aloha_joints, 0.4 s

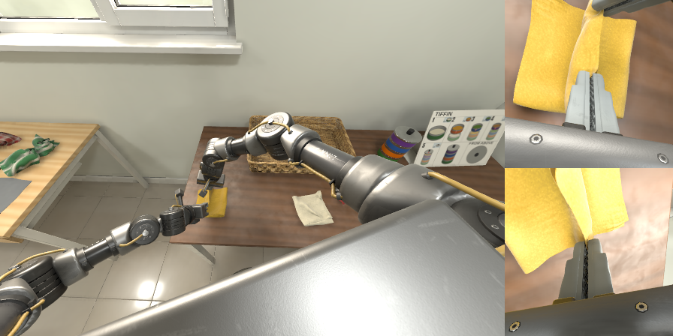R joints 72 -4 -117 58 -43 -8 -4, 577 35 66, 21 22 -95, 33 90 28, 2. L joints 40 32 -84 101 -14 -44 91, 492 73 69, 51 -41 -76, -34 -90 26, 2. Torso joints 900. Base. Camera 120 -23 786, 56 -19 -81, -32 -95 0
[0.690, 0.558, -1.469, 1.759, -0.244, -0.766, 1.591, 0.02, 1.262, -0.075, -2.037, 1.020, -0.751, -0.148, -0.074, 0.02, 0.900, 0.000, 0.000, 0.000]

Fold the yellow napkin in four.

[0.682, 0.565, -1.470, 1.747, -0.223, -0.748, 1.577, 0.00, 1.252, -0.091, -2.040, 0.989, -0.741, -0.142, -0.083, 0.00, 0.900, 0.000, 0.000, 0.000]
